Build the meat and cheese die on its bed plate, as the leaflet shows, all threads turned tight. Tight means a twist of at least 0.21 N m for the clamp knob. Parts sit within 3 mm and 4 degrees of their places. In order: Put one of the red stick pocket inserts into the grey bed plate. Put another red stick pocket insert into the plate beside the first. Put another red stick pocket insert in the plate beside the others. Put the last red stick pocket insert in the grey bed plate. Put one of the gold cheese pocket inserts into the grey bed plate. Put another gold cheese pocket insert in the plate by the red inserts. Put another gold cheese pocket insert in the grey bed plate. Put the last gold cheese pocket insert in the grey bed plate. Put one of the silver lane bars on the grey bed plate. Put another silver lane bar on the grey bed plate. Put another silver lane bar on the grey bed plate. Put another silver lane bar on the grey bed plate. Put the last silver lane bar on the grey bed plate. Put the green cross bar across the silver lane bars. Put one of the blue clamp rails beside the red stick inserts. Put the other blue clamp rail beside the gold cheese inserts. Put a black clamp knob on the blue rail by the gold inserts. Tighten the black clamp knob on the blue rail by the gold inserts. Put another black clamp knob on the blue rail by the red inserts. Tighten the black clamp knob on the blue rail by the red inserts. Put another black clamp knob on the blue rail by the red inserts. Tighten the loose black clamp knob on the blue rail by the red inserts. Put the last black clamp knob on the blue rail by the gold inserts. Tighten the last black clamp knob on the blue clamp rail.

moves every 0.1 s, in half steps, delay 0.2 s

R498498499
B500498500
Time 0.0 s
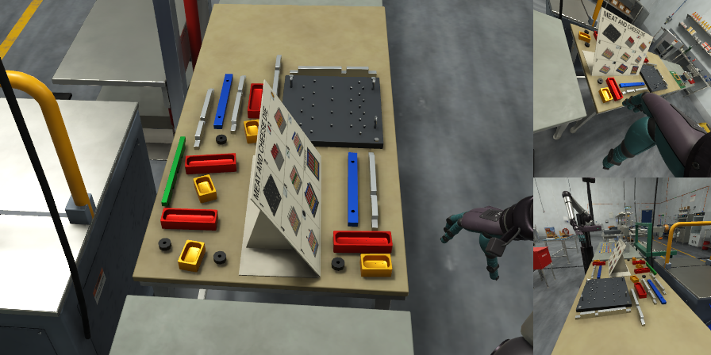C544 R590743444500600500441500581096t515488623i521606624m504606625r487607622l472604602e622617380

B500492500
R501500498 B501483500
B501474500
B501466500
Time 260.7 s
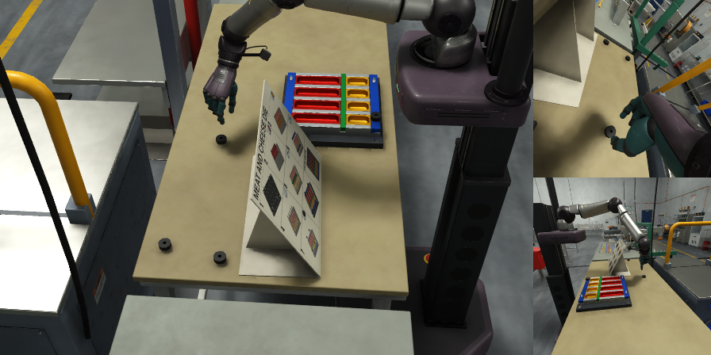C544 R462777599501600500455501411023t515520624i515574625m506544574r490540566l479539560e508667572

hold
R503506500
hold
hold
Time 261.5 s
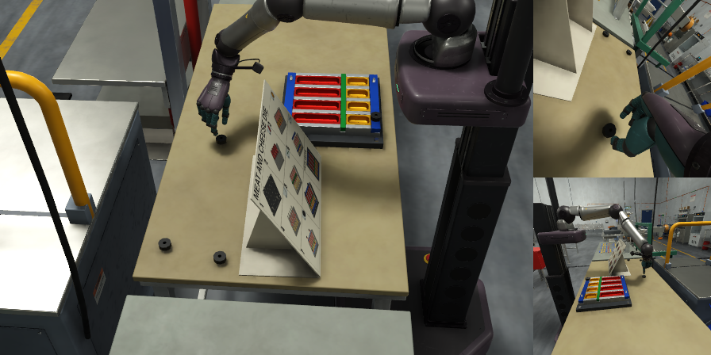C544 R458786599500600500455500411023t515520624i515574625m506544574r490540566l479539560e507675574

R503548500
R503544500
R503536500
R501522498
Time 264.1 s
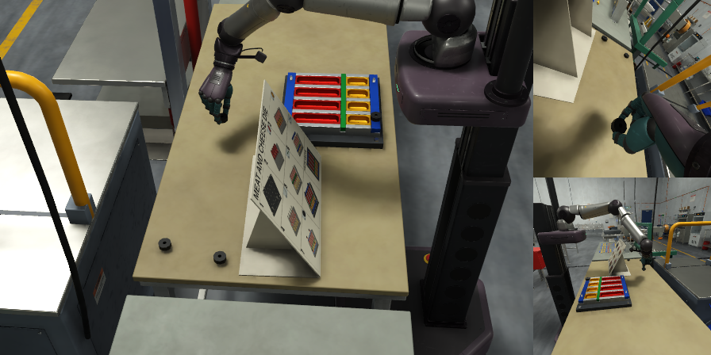C544 R461777602499600500454500411011t515529624i516567625m506544565r490541558l479540553e508667574

R596498603498514499500
R594498602500514500500
R596498603500514500500
R596498603500514500500
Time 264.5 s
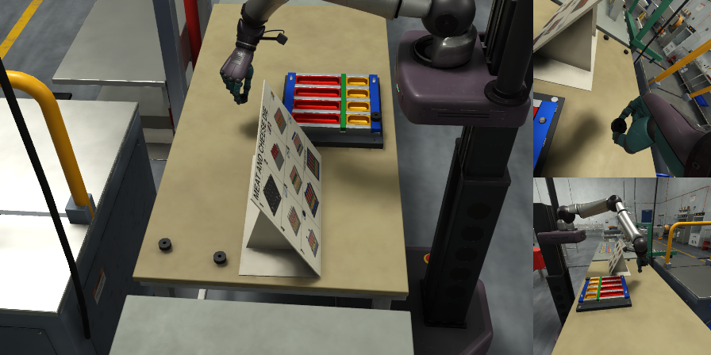C544 R476774619500600500447500415012t515529624i516567625m506545563r490542556l478542551e510663583

R597498602500512500500
R596498600501512498500
R594500599501512498500
R584506590500512500500
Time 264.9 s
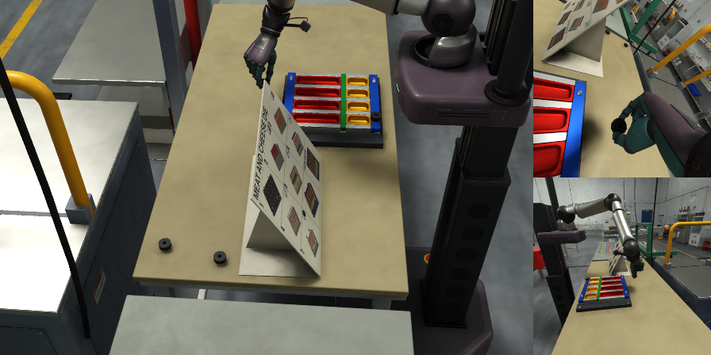C544 R492774636500600500441500419012t515529624i516567625m506545563r490542556l478542551e515664596

R573514578500510500500
R550524552500508500500
R532530531
R515524510
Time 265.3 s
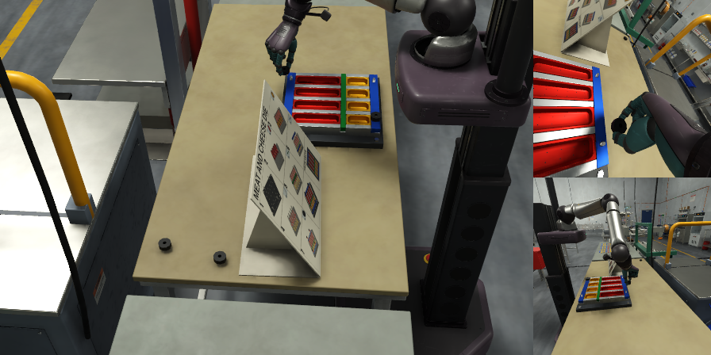C544 R507775652500600500435500424012t515529624i516567625m506545563r490542556l478542551e521668608

R506512502t506534485r500501499
hold
hold
hold
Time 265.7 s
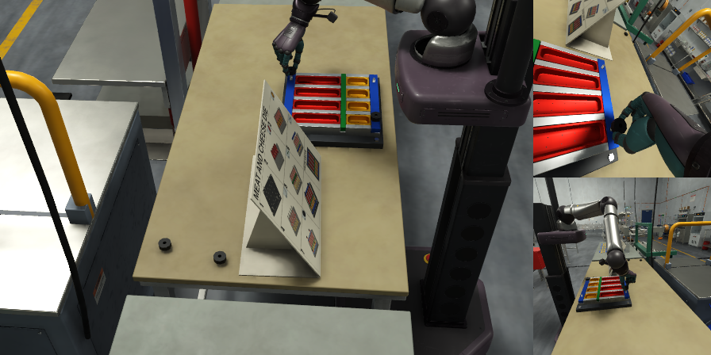C544 R510779656500600500434500425012t515529624i516567625m506545563r490542556l478542551e524672612

hold
hold
R501498496
hold
hold
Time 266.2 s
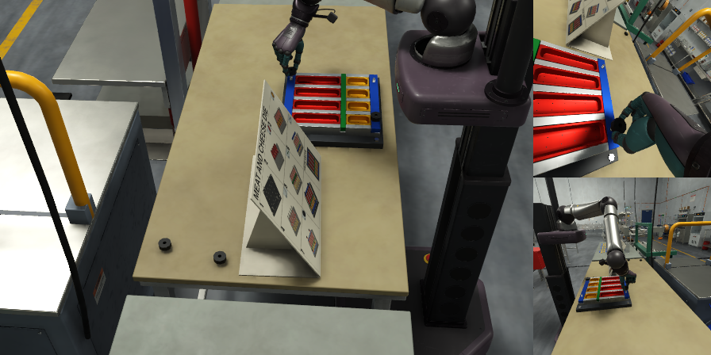C544 R510779656500600500434500425012t517529624i516567625m506545563r490543556l478542551e524672612

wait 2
R503500500500500503500
R503504503499500504500
R503508503499500507500
R503510503
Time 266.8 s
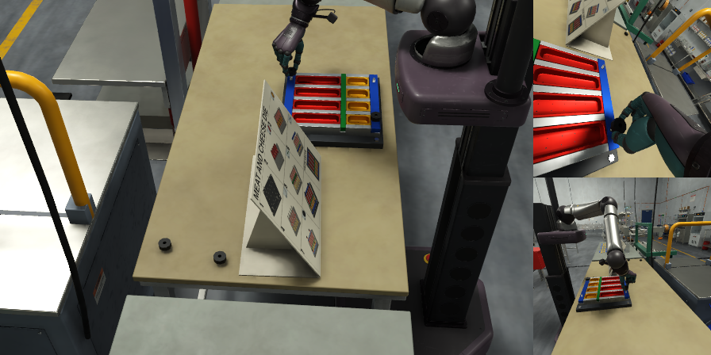C544 R510779656500600500434500425012t517529624i516567625m506545563r490543556l478542551e523671612

R503512500
R501512498
R501512498
R501512498
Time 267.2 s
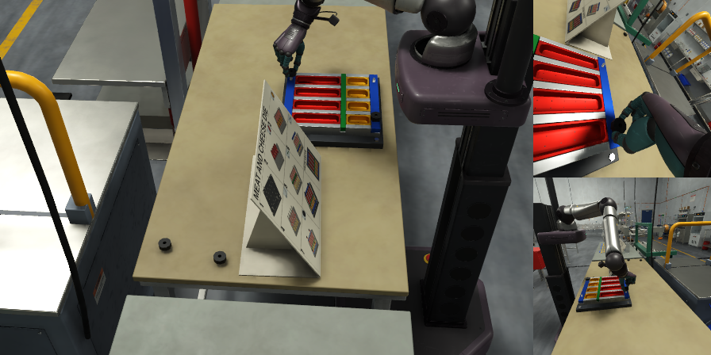C544 R510781657497600499434498425012t517529624i516567625m506545563r490543556l478542551e525673614

R501510498
Rt503534485
R501498498
hold
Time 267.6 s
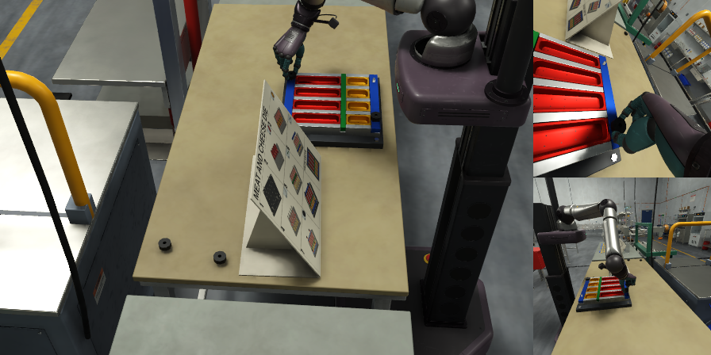C544 R510783657497600499434498425012t517529624i516567625m506545563r490543556l478542551e525675614

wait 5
R503500500
R504502498498500499500
hold
R503502500t502533485i506465483
hold
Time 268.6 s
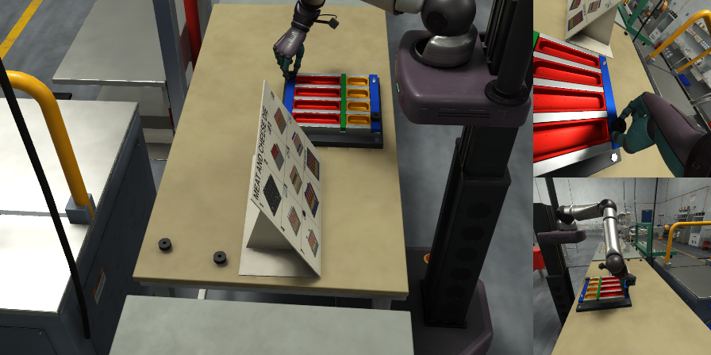C544 R510783657497600499434498425012t517529624i516567625m506545563r490543556l478542551e525675614

R501502498
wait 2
R502502501
R502504501
hold
R502504501
hold
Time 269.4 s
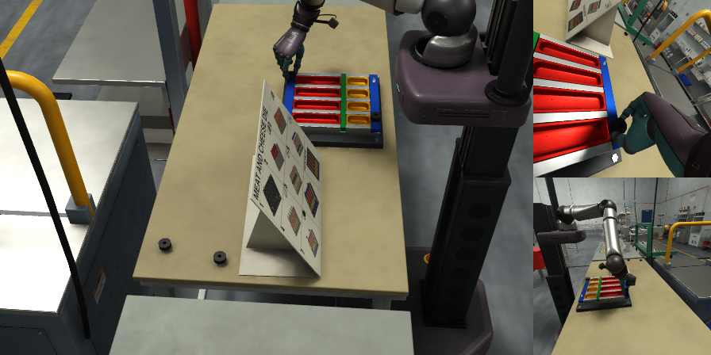C544 R510783657498600499434498425012t516529624i515566625m506545563r490543556l478542551e525675614

R503506500
Rt502534486i507465484
hold
R502504501
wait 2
R503498500
hold
Rt501534486
hold
R503498500
hold
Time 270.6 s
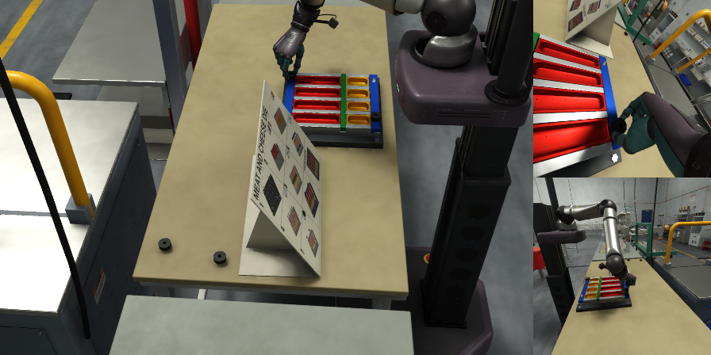C544 R510783656498600499434498425012t516529624i515566625m506545562r490543556l478542551e525675614

hold
hold
Rt501528490i505471488
Rt500511497i502488497
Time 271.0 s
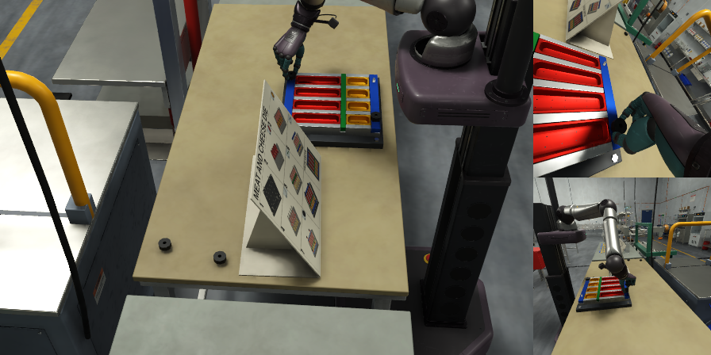C544 R510783656498600499434498425012t515529624i515566625m506545562r490543556l478542551e525675614

Rt501499500i499501500
Rt500497500i497503500
Rt500495500i499504500
Rt500492500i499505499m500499505r500498503l500500502
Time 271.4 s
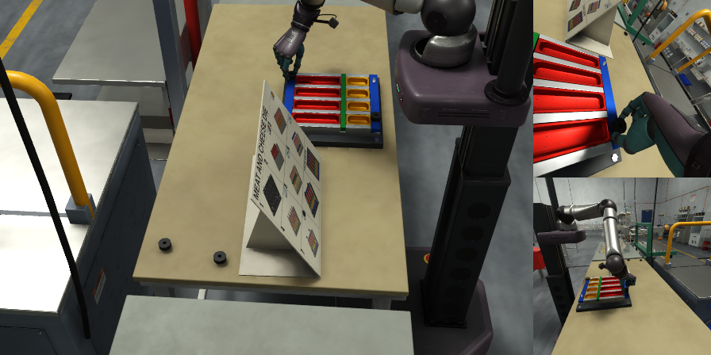C544 R510783657498600499434498425014t515527624i516569626m506545562r490543556l478542551e525675614

Rt499494500i499505499m500498507r500498506l500499503
Rt500497500i500501500m500498508r500498506l501497504
R501498496m500500506r500500503l501498505
R494502489501500498500m500501505r500500502l500500503
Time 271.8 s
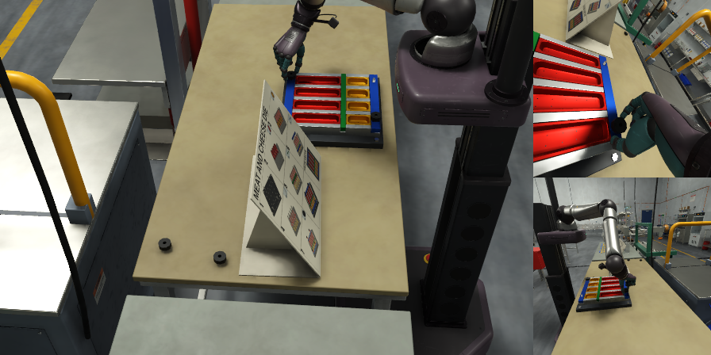C544 R510783657498600499434498425023t515520624i515574625m506543568r490541560l478541553e525675614

R486504482504500495500r500500502l500500503
R491504474r500500502
R501500469r500500502l501499502
R504500466t500503500r500500502
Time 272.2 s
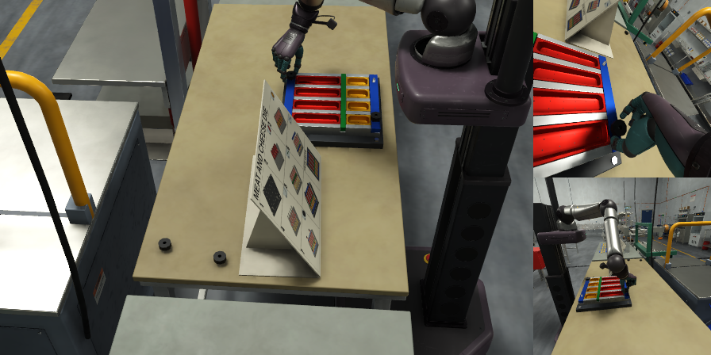C544 R509784655499600500434499425023t515520624i515573625m506543574r490540563l478540558e524675613

R498500463r500500502
R487500467t502508500
R474500472t502511500
R466500484t500514499
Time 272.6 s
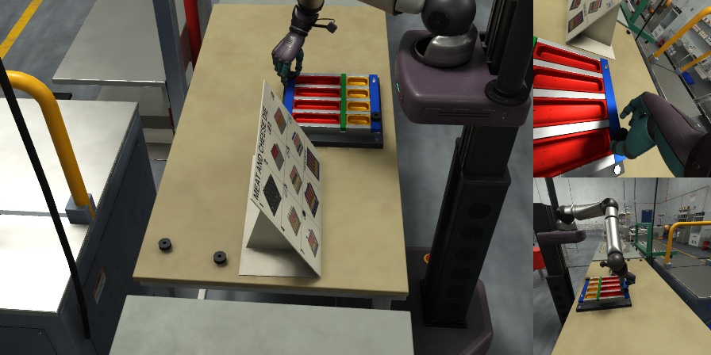C544 R510784651500600501434501425031t515513625i515573625m506544574r490540566l479539559e522673610

R462498498t497516499
R463498512t492516498
R468498525t489512498
R484500534t484504499
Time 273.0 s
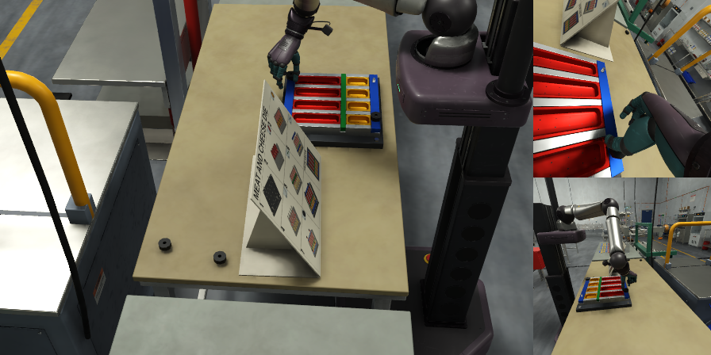C544 R506784648501600500433501426022t527522624i515573625m506544574r490540566l479539559e520672607

R504502538t488496500
R520502531t491493501
R528500522t496491501
R533498508t500490502
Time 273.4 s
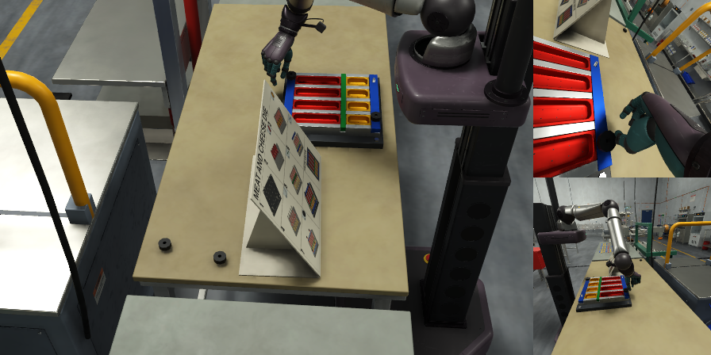C544 R502784653500600501434500425012t511532622i515573625m506544574r490540566l479539559e521675609

R534498498t503491501
R530498484t505493501
R525500474t508495501
R512500465t509498501
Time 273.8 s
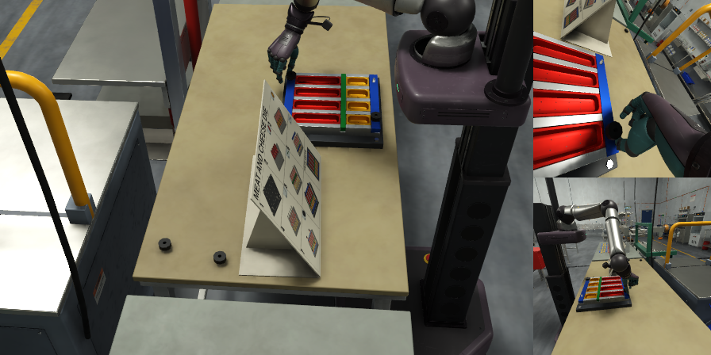C544 R507784655500600501434500425022t506521623i515573625m506544574r490540566l479539559e523675612

R501500463t510502501
R487500467t508506500
R476500473t506509500
R466498484t503511499
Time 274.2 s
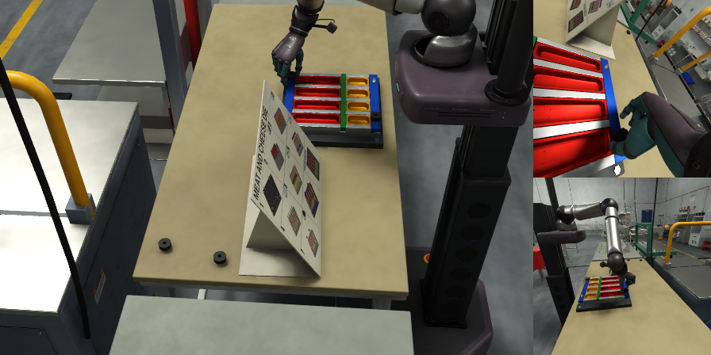C544 R510784651500600501434501425031t515512625i515573625m506544574r490540566l479539559e522673610

R463498497t499513499
R465498509t495514499
R473498522t493512499
R481498531t488511499
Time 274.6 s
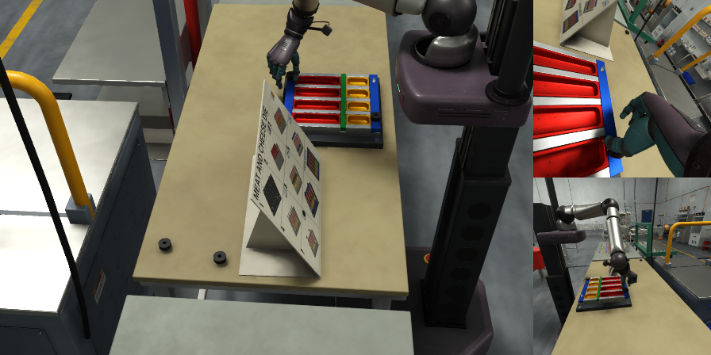C544 R506784648501600500433501425027t528516624i515573625m506544574r490540566l479539559e520673608

R491498537t484505500
R512500535t485495501
R527502527t485490501
R536502513t489486502
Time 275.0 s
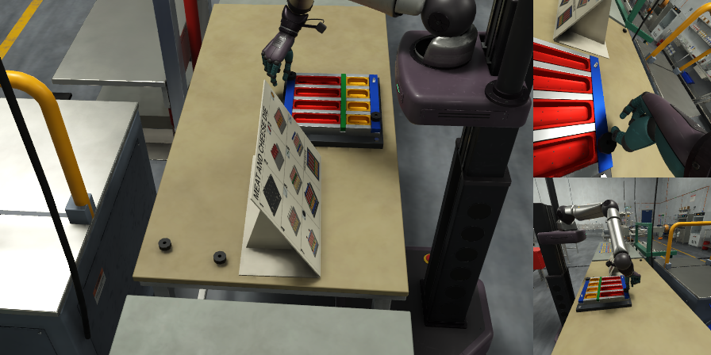C544 R502784652500600500434500425008t519535622i515573625m506544574r490540566l479539559e521675609

R540502500t495485502
R532500485t501487502
R524498473t505491501
R511498467t508494501
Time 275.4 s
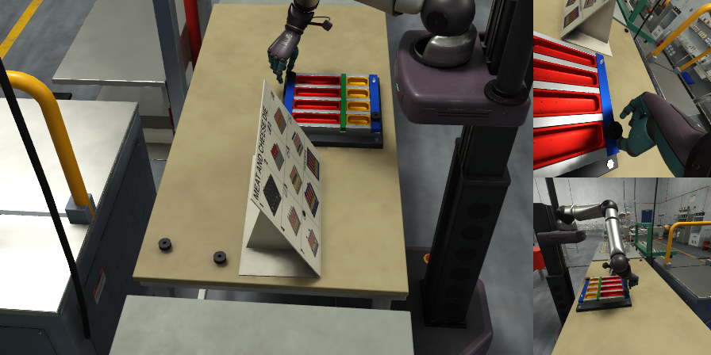C544 R507784655500600501434500425021t504523623i515573625m506544574r490540566l479539559e523675612

R502500464t510499501
R488500468t511504501
R476500473t510509501
R466500484t507513500
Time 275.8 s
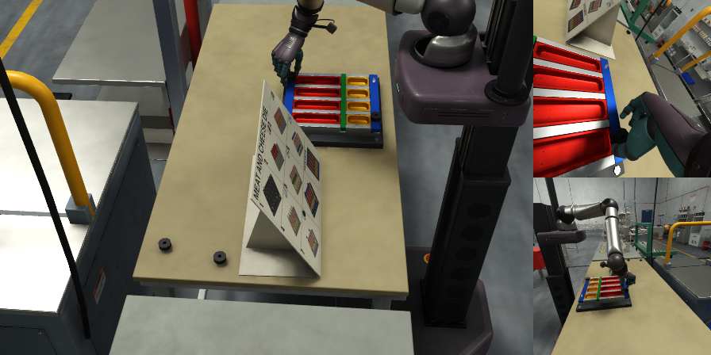C544 R509784651500600501434501425034t510509624i515573625m506544574r490540566l479539559e522673610

R461500495t502516499
R465498509t497518499
R469498520t491519498
R476498530t487518499
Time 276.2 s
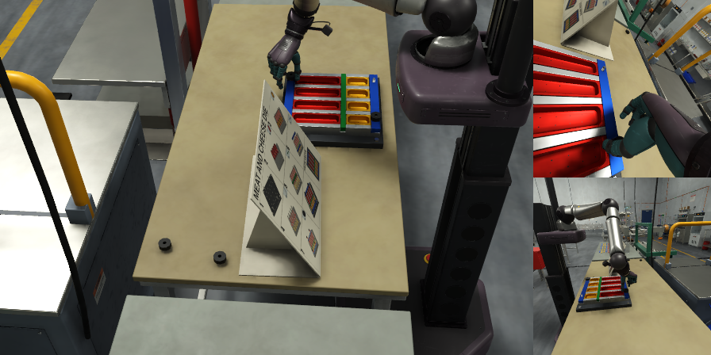C544 R506784649501600500433501426033t528510625i515573625m506544574r490540566l479539559e520673608

R488498535t483514499
R499498534t477511499
R509498532t473503500
R526502522t478490502
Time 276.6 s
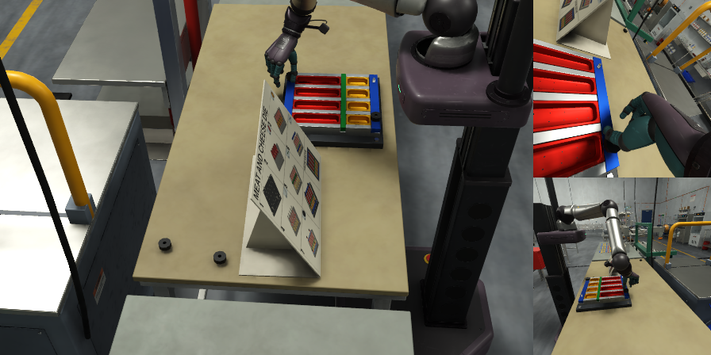C544 R504784651501600500433500426009t534534621i515573625m506544574r490540566l479539559e521675609

R537504506t486484502
R536502489t493481503
R531502477t499481503
R515500468t505486503
